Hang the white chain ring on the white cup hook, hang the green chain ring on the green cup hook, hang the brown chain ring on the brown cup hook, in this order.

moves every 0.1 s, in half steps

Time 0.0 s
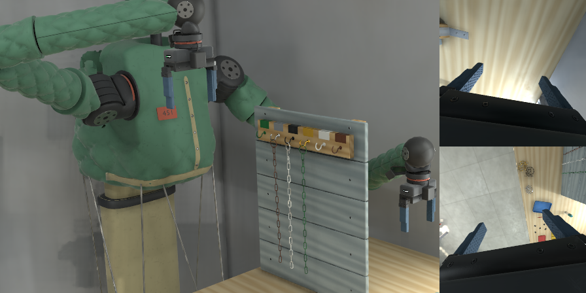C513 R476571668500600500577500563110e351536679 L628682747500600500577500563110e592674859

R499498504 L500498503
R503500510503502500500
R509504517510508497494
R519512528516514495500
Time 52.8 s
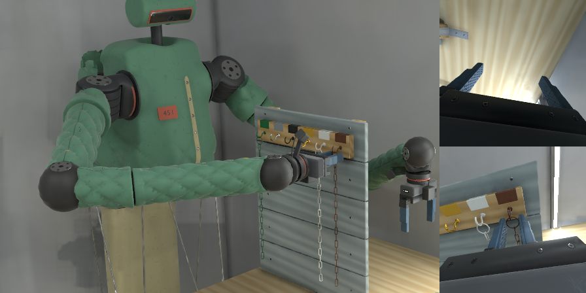C513 R565616707577500563563500423024e396614663 L628682748500600500577500563110e592674860

hold
hold
hold
hold
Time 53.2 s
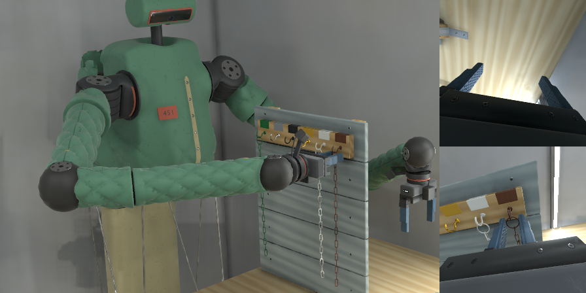C513 R565616707577500563563500423024e396614663 L628682748500600500577500563110e592674860

R497496500500500500514
hold
hold
R498498503
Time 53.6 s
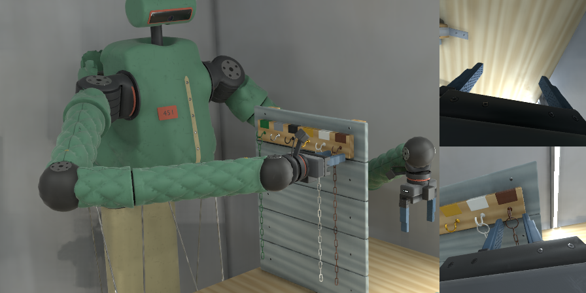C513 R565616706577500563563500423038e396613663 L628682748500600500577500563110e592674860

hold
R491498495
R480498487500500500518
R461498472
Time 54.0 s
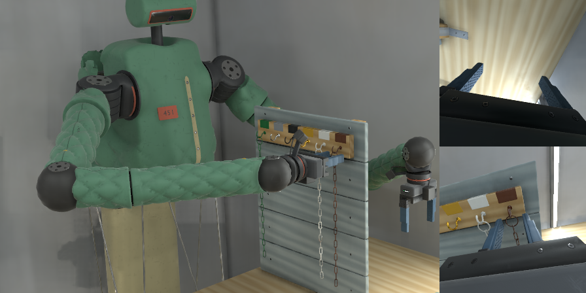C513 R564616706577500563563500423038e394614663 L628682748500600500577500563110e592674859

R445496460500500500540e460502502
R432496447500500500536e448498502
R428496446500500497533e446498504
R437498454e458502505
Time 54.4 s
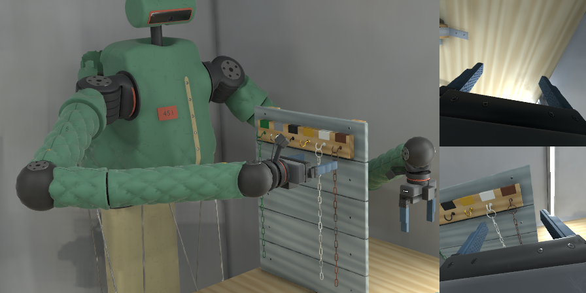C513 R552616696578500563563500422102e381612664 L628682748500600500577500563110e592674859

R453496463500500500500e471502505
R475498480
hold
hold
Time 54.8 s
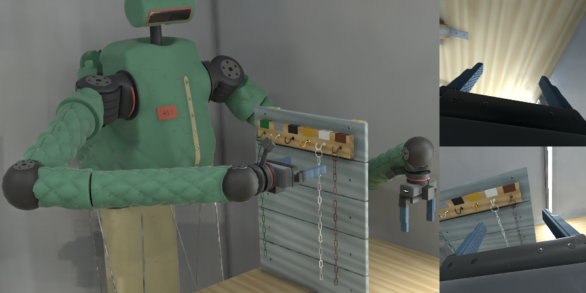C513 R544616689578500563563500422110e375612665 L628682748500600500577500563110e592674860

hold
hold
hold
hold
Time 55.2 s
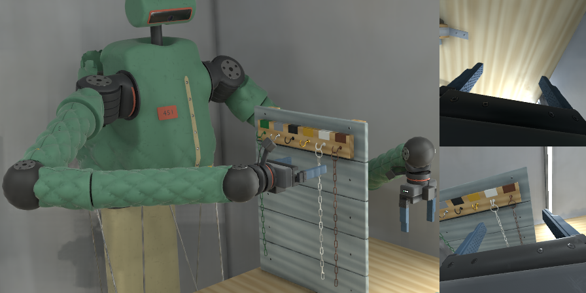C513 R544616689578500563563500422110e375612665 L628682747500600500577500563110e592674859

hold
hold
hold
hold
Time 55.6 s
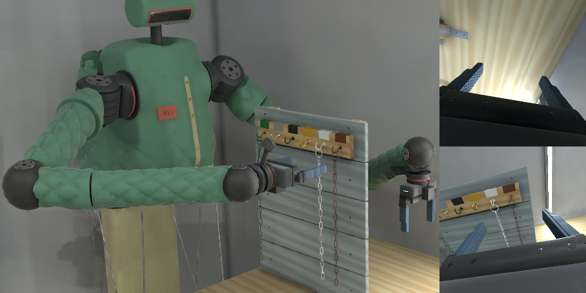C513 R544616689578500563563500422110e375612665 L628682748500600500577500563110e592674859

hold
hold
hold
hold
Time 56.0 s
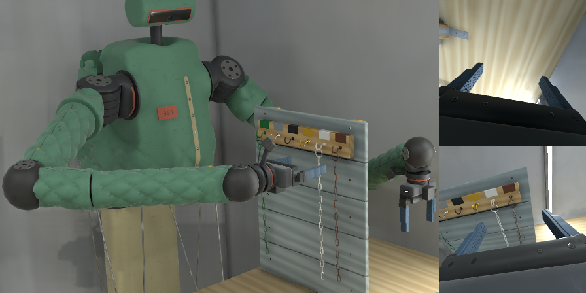C513 R544616689578500563563500422110e375612665 L628682748500600500577500563110e592674859

hold
hold
hold
hold
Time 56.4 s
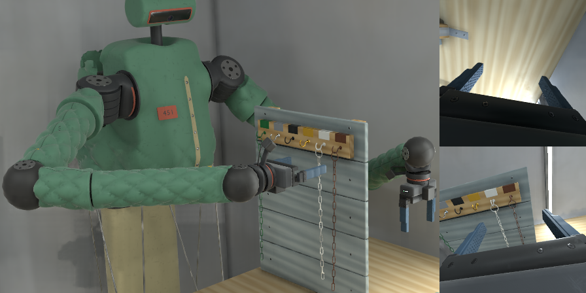C513 R544616689578500563563500422110e375612665 L628682748500600500577500563110e592674859

hold
hold
hold
hold
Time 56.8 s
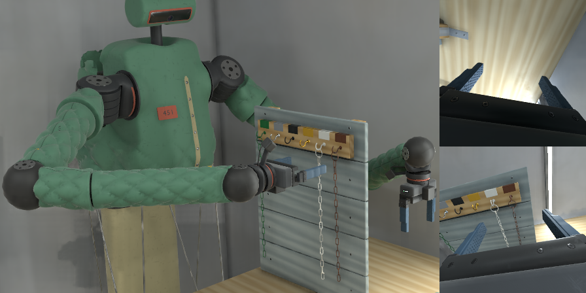C513 R544616689578500563563500422110e375612665 L628682748500600500577500563110e592674859

hold
hold
hold
hold
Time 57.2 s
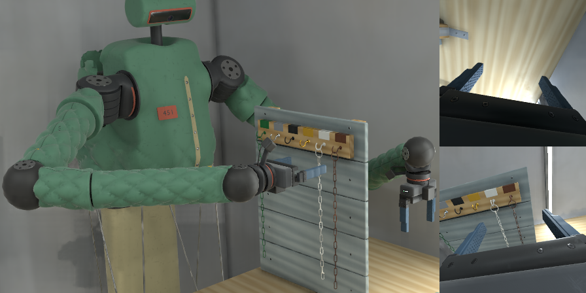C513 R544616689578500563563500422110e375612665 L628682748500600500577500563110e592674859

hold
hold
hold
hold
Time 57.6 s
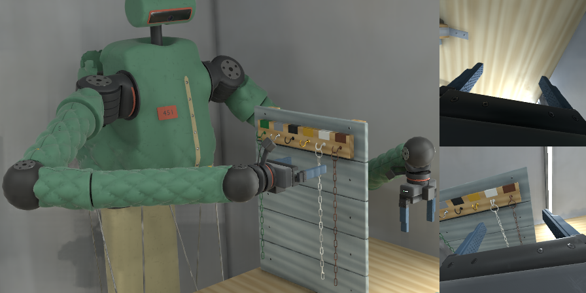C513 R544616689578500563563500422110e375612665 L628682748500600500577500563110e592674859

hold
hold
hold
hold
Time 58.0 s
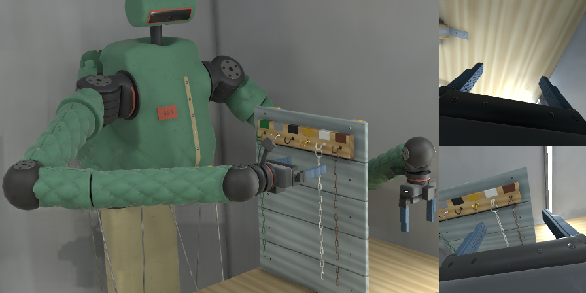C513 R544616689578500563563500422110e375612665 L628682748500600500577500563110e592674859

hold
hold
hold
hold
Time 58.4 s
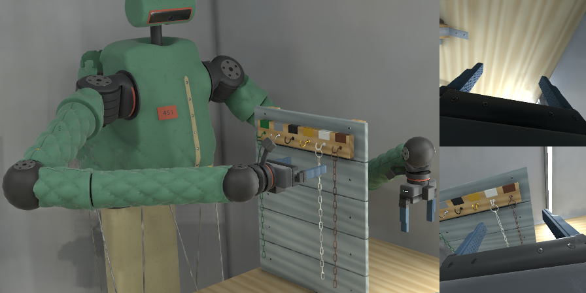C513 R544616689578500563563500422110e375612665 L628682748500600500577500563110e592674859

hold
hold
hold
hold
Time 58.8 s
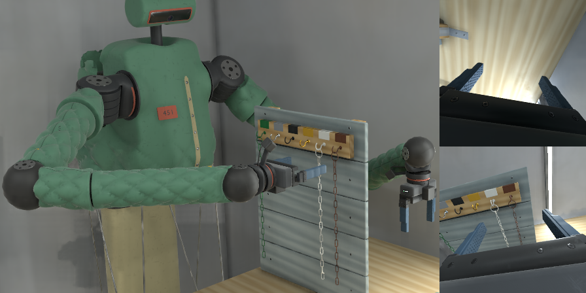C513 R544616689578500563563500422110e375612665 L628682748500600500577500563110e592674859

hold
hold
hold
hold
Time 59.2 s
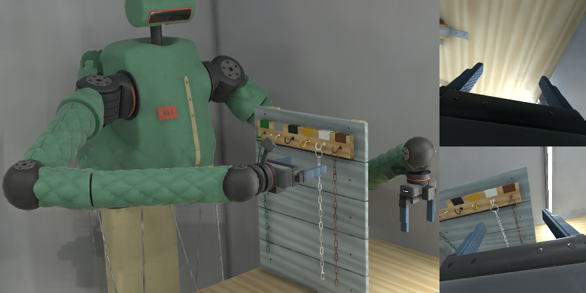C513 R544616689578500563563500422110e375612665 L628682748500600500577500563110e592674859

hold
hold
hold
hold
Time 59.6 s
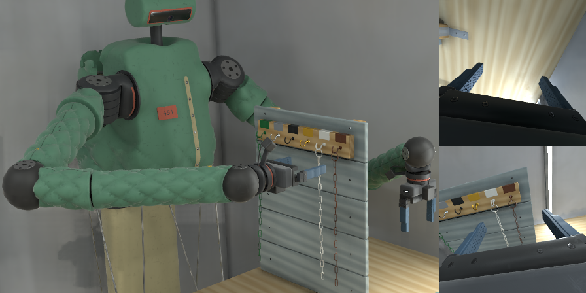C513 R544616689578500563563500422110e375612665 L628682748500600500577500563110e592674859

hold
hold
hold
hold
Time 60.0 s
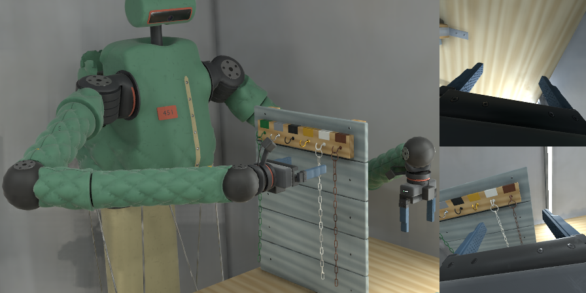C513 R544616689578500563563500422110e375612665 L628682748500600500577500563110e592674859

done
